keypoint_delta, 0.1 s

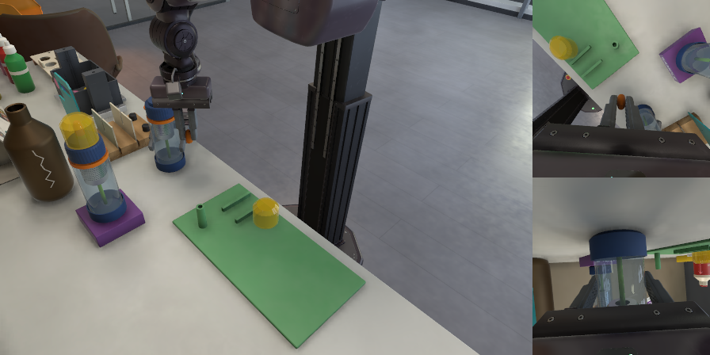R -255 588 816, -5 34 -94, 100 0 -6, 70. L -161 455 678, 0 100 0, -100 0 1, 13. Base. Camera 1454, 1 65 76, 100 -1 0

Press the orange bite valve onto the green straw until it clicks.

R500500500510500500490500501 L469475549504500501495500501 B500500500
